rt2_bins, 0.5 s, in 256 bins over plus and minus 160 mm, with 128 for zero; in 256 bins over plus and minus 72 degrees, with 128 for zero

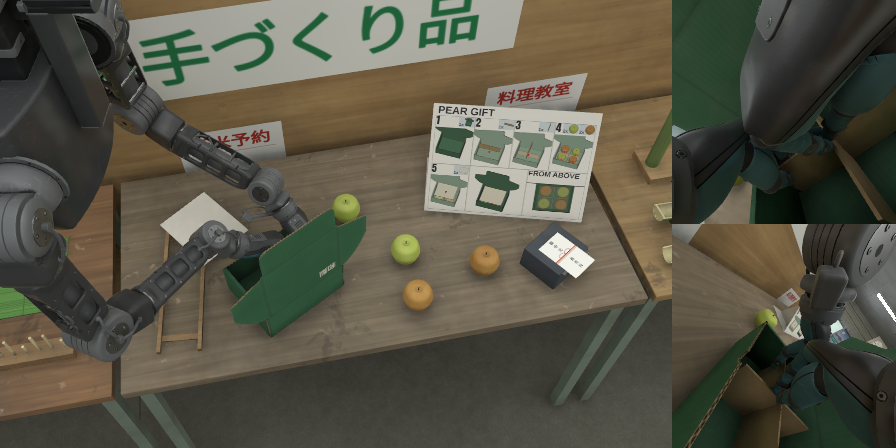R 356 82 895, 36 -17 -92, 77 60 19, 0, tips 14 44 124, 24 51 126, 6 52 125, -10 41 61. L 424 123 869, 18 3 -98, -70 70 -11, 0, tips 15 -36 125, 24 -50 125, 5 -52 125, -10 -43 55. Base. Camera 581 -815 2349, -5 57 -82, 100 4 -4

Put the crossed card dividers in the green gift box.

0 128 128 128 128 128 128 255 128 128 128 128 128 128 128 128 128 128 128 128 128 128 128 128 128 128 212 128 133 129 128 117 128 129 119 129 128 129 132 128 128 128
